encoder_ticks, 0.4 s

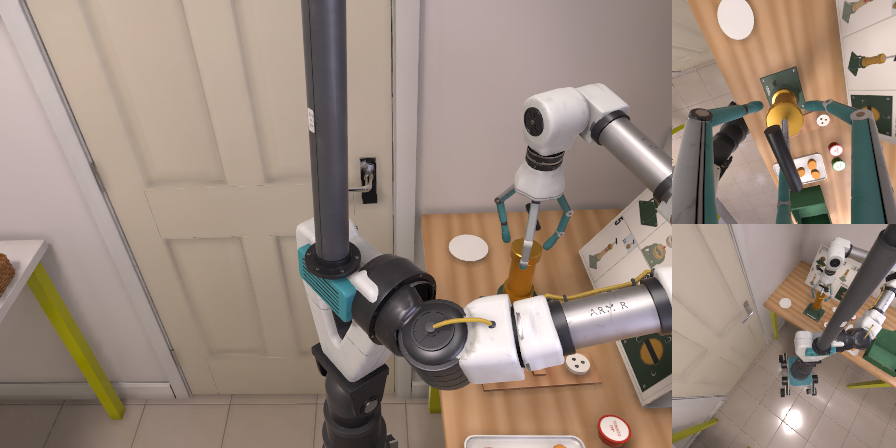R joints 116 41 -86 114 -67 100 -19, 376 -90 218, 0 0 -100, 8 -100 0, 72, tips 0 -43 199, 36 21 199, -37 21 200. Torso joints 327. Base. Camera -338 -556 985, 40 65 -65, 81 -58 -7
3369,2519,1067,3350,1291,3183,1832,72,0,-43,199,36,21,199,-37,21,200,327,0,0,2048

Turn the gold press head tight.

3354,2518,1085,3350,1285,3194,1718,66,0,-39,199,33,19,199,-33,19,200,327,0,0,2048
